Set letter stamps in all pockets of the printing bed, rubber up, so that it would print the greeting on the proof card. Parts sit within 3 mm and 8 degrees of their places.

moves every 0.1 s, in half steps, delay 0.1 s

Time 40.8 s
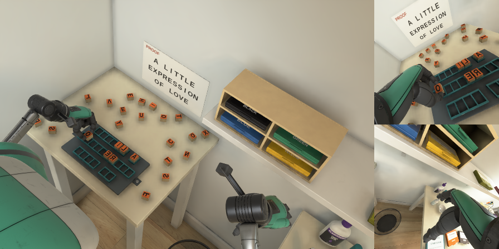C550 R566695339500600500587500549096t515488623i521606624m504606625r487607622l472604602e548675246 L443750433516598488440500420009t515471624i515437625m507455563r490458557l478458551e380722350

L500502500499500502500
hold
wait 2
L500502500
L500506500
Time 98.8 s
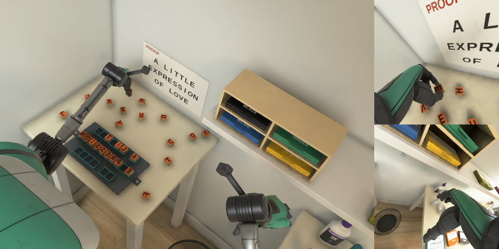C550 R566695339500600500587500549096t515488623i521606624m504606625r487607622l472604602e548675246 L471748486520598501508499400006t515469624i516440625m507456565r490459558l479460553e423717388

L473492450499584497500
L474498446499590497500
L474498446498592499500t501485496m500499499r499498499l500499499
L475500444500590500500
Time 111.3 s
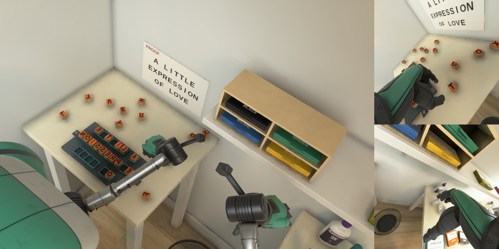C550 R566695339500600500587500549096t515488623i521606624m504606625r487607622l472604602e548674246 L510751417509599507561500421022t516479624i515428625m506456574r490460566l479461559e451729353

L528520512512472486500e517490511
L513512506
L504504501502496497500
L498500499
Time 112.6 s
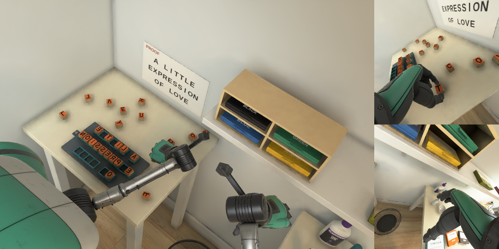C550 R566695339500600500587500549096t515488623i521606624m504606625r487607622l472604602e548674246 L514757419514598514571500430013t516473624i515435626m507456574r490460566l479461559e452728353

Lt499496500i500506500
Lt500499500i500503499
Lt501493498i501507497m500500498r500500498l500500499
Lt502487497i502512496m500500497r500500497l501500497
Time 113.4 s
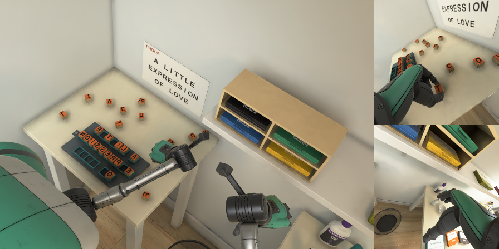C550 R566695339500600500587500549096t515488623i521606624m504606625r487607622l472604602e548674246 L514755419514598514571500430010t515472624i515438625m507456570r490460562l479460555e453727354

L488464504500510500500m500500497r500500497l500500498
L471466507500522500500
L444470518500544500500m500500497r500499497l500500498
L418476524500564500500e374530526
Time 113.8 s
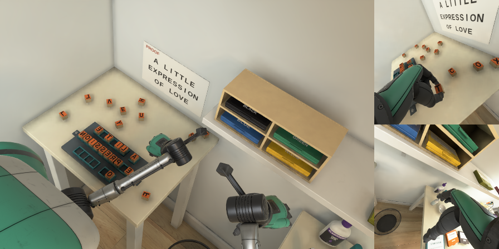C550 R566695339500600500587500549096t515488623i521606624m504606625r487607622l472604602e548674246 L509748420516598511559500419010t515472624i515438626m507456567r491460559l479460553e445730355

L398486530500584500500m500500497l500499498e334522530
L387496532500596500500e317504521
L383498534500600500500m500499497r499499499e316482511
L385498534500600500500e331462507
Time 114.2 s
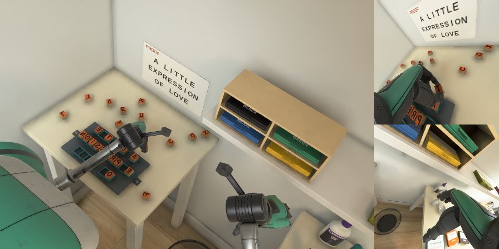C550 R566695339500600500587500549096t515488623i521606624m504606625r487607622l472604602e548675246 L490747426519598501507499400010t515472624i515438626m507456564r491459557l479459551e419733359

L395500530498592499500r499499499l500499499
L409504528499578497500
L435506521499554497500
L459506514501534498500r500498499
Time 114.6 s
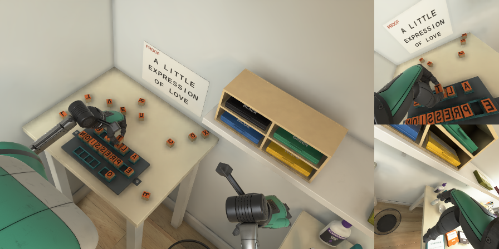C550 R566694339500600500587500549096t515488623i521606624m504606625r487607622l472604602e548674246 L468747432517598488446499416010t515472624i515438626m507455563r490458556l478458551e387722361

L481504507500516500500
hold
hold
hold
hold
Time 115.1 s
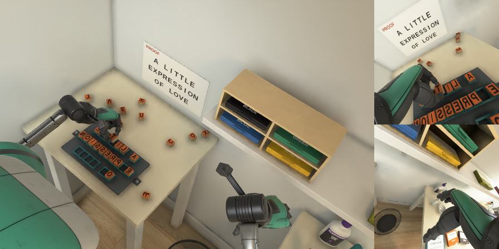C550 R566695339500600500587500549096t515488623i521606624m504606625r487607622l472604602e548674246 L465748433516598487440499420010t515472624i515438626m507455563r490457555l478458550e385721362

hold
L502504501
L502508501500498500500
L502510501
L500510500
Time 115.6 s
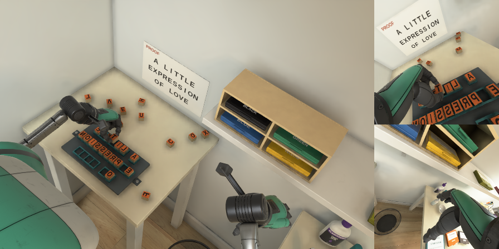C550 R566695339500600500587500549096t515488623i521606624m504606625r487607622l472604602e548674246 L466749433516598487441499419010t515472624i515438626m507455563r490457555l478458550e385721361

L500510500
L498510499
L500510500
L500510500
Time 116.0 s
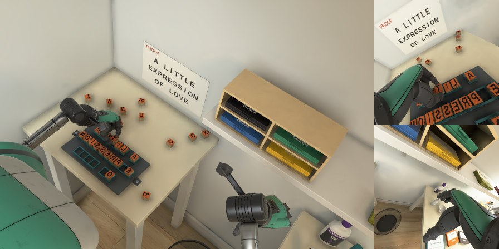C550 R566695339500600500587500549096t515488623i521606624m504606625r487607622l472604602e548674246 L466751433516598487441499419010t515472624i515438626m507455563r490457555l478458550e385722361

L500510500
L500510500
L500510500
L500510500
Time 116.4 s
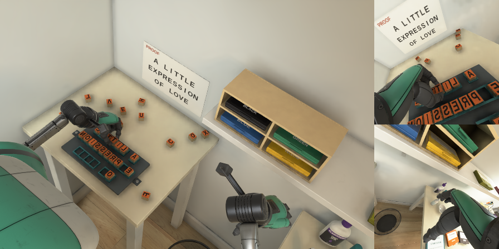C550 R566695339500600500587500549096t515488623i521606624m504606625r487607622l472604602e548674246 L466754433516598487441499419010t515472624i515438626m507455563r490457555l478458550e386722360

hold
hold
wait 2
L500500500t500490498i502511497
L500502500t500496499i501504499
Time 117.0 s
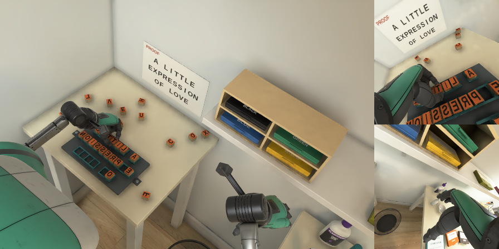C550 R566695339500600500587500549096t515488623i521606624m504606625r487607622l472604602e548674246 L466755433516598487441499419010t515472624i515438626m507455563r490457555l478458550e386722360

Lt500501500i500499500
L498498499t500501500
L498494499t500502500i499498500
L500488500t500502500i499498500
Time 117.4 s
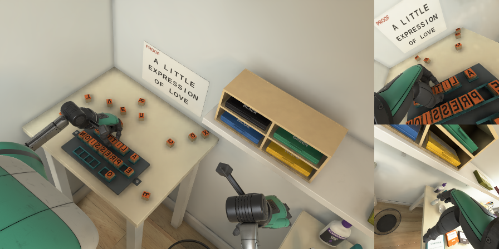C550 R566695339500600500587500549096t515488623i521606624m504606625r487607622l472604602e548674246 L465754433516598487441499419013t515474624i515436626m507455563r490457555l478458550e386722360

L501478498t501505500i500493500m500500502r500501501l500501501
L503472499t500504500r500501502l500501503
L513474502500502500500t500502500m500501507r500502506l501502506
L530478509502504501500m499500506r500501504l500500504
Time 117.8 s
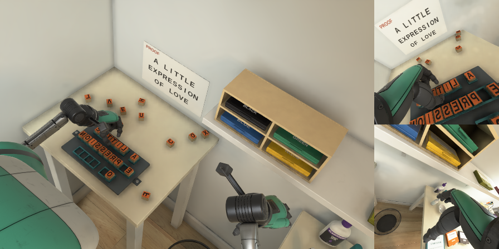C550 R566694339500600500587500549096t515488623i521606624m504606625r487607622l472604602e548674246 L467750433516598487440499420020t515478624i515429626m507455565r490458558l478460553e386722362

L560488514504506505500t500499500m499500506r500501506l500501502
L590496520504508508500m500501505r500501505l500500502
L617498524506512509500m500501504
L629498527507514507500l500500503
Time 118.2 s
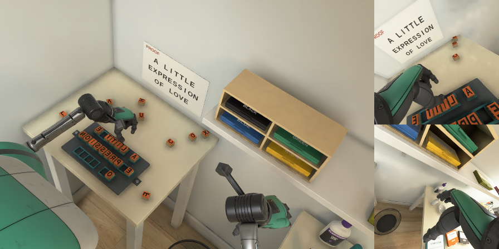C550 R566694339500600500587500549096t515488623i521606624m504606625r487607622l472604602e548674246 L480748436512599489437498423020t515477624i515429626m506456572r490460564l478460556e392721370

L635498529507514507500r500500501l501500502
L638500528509512508500m500500501
L638502528510512507500l501500501
L636506527510514507500
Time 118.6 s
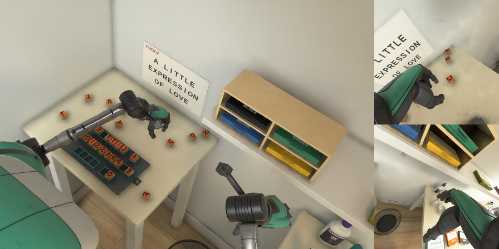C550 R566695339500600500587500549096t515488623i521606624m504606625r487607622l472604602e548674246 L508748442504600493430498429019t515477624i515429626m506457574r490460566l479460559e414718385

L626512525509514504500
L610516519509512504500
L579522512
L550520508504504501500
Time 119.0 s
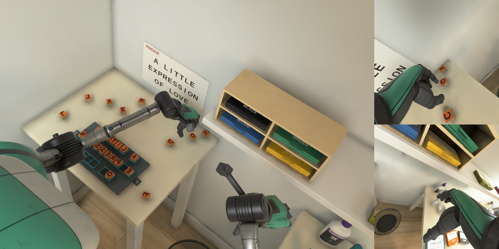C550 R566695339500600500587500549096t515488623i521606624m504606625r487607622l472604602e548674246 L533752448499600498424498435019t515477624i515429626m506457574r490460566l479460559e443711389

L522514503
L507504500
hold
hold
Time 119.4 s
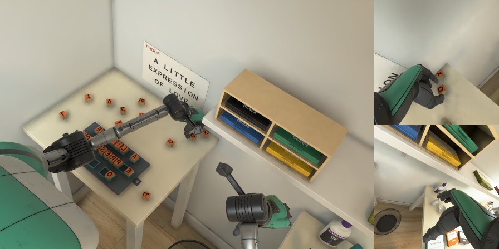C550 R566695339500600500587500549096t515488623i521606624m504606625r487607622l472604602e548674246 L536754448499600499423499436019t515477624i515429626m506457574r490460566l479460559e446710389

L501506498t500498500i500505499
L501514498t500495500i500507499
L500518500
L500516500t500496500i500504500
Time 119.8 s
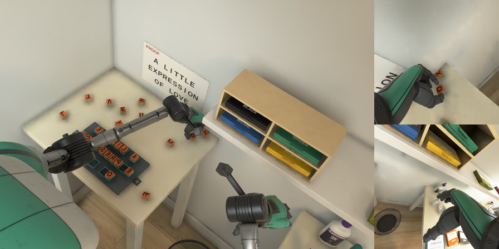C550 R566695339500600500587500549096t515488623i521606624m504606625r487607622l472604602e548674246 L536756448499600499423499436013t515473624i515434625m506457574r490460566l479460559e446710388

L500512500t500496500i500503500
L498508499t500496500i500504500
Lt499496500i500504500
L501500498t500499500i500499500
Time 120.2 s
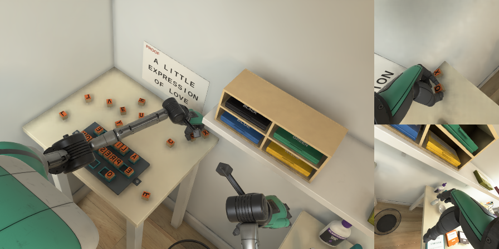C550 R566695339500600500587500549096t515488623i521606624m504606625r487607622l472604602e548674246 L536758448499600499423499436008t515470624i515437625m506457574r490460566l479460559e446711388

Lt500496499i500504499m500500499
Lt501490497i501510497m500500497r500500497l500500498
L500494500t501487496i502514496
L500486500m500500497r500500497l501500497
L500476500t501486496i502514496m500500497r500500497
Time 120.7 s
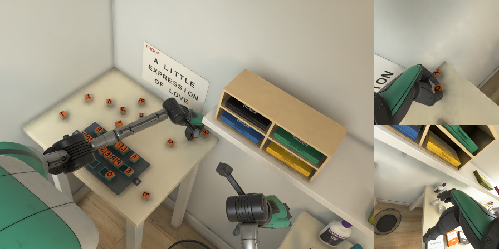C550 R566695339500600500587500549096t515488623i521606624m504606625r487607622l472604602e548674246 L536758448499600499423499436006t515468624i515438625m506457572r490460564l479460558e446711388

L496468499500502500500m500500497r500500497l501499498
L486464495500506500500m500500497r500500497l500500498
L471464490500512500500m500500497r500500497l500500498
L445470477500524500500
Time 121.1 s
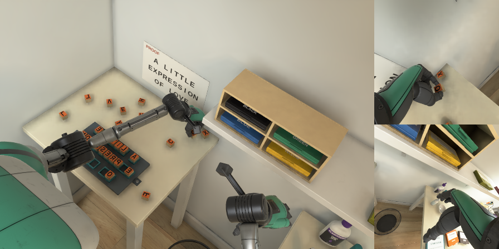C550 R566695339500600500587500549096t515488623i521606624m504606625r487607622l472604602e548674246 L534751447499600499421499438006t515468624i515439625m507456568r490460560l479460555e442711389

L419474469500534500500m500500497r500499497l500499498
L396486461499544502500
L383494455499552502500m500500497l500499498
L377500450497554501500e375500492
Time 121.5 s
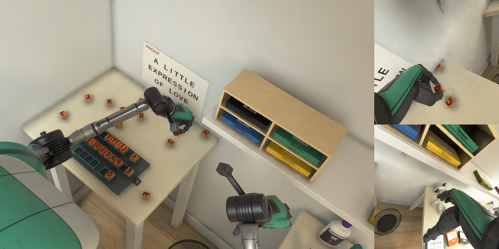C550 R566695339500600500587500549096t515488623i521606624m504606625r487607622l472604602e548674246 L520747442499600500410499456006t515468624i515439625m507456565r490459558l479459553e427713391

L377498450498554499500m500499498r499499499l500499499e383494484
L377500450497554501500e392488478
L376500452499556502500e403486473
L376500452499554502500r500498499
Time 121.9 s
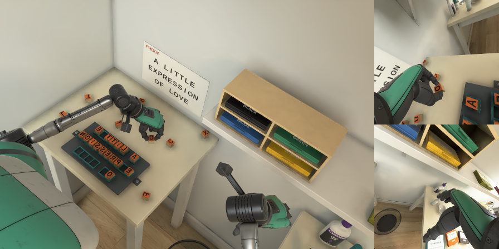C550 R566694339500600500587500549096t515488623i521606624m504606625r487607622l472604602e548674246 L492746431500600500400500497006t515468624i515439625m507455563r490458556l478458551e397712386

L376500452497554501500
L377500453497554501500
L379502454499554502500
L389504457499550502500
